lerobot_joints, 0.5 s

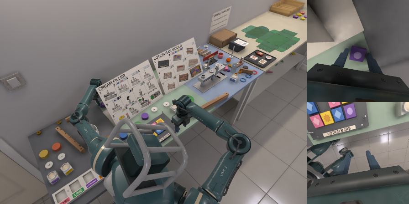R joints 111 11 -92 89 -70 92 7, 419 23 167, 0 0 -100, 94 -33 0, 48. L joints 63 77 -55 57 -99 93 -167, 404 657 21, 0 0 -100, -58 82 0, 55. Torso joints 250. Base. Camera -161 -218 1056, 55 40 -73, 54 -84 -5
{"right_j1.pos": 110.9, "right_j2.pos": 10.8, "right_j3.pos": -91.7, "right_j4.pos": 88.8, "right_j5.pos": -69.7, "right_j6.pos": 92.4, "right_j7.pos": 7.4, "right_grip.pos": 44, "left_j1.pos": 62.7, "left_j2.pos": 76.6, "left_j3.pos": -55.2, "left_j4.pos": 56.7, "left_j5.pos": -99.5, "left_j6.pos": 93.3, "left_j7.pos": -166.9, "left_grip.pos": 50, "t1.pos": 249.8, "forward.pos": 0.0, "left.pos": 0.0, "turn_left.pos": 0.0}

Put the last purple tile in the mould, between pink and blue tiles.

{"right_j1.pos": 110.9, "right_j2.pos": 10.8, "right_j3.pos": -91.7, "right_j4.pos": 88.8, "right_j5.pos": -69.7, "right_j6.pos": 92.4, "right_j7.pos": 7.4, "right_grip.pos": 44, "left_j1.pos": 62.7, "left_j2.pos": 76.5, "left_j3.pos": -55.2, "left_j4.pos": 56.6, "left_j5.pos": -99.5, "left_j6.pos": 93.3, "left_j7.pos": -166.9, "left_grip.pos": 31, "t1.pos": 249.8, "forward.pos": 0.1, "left.pos": -0.2, "turn_left.pos": 0.0}
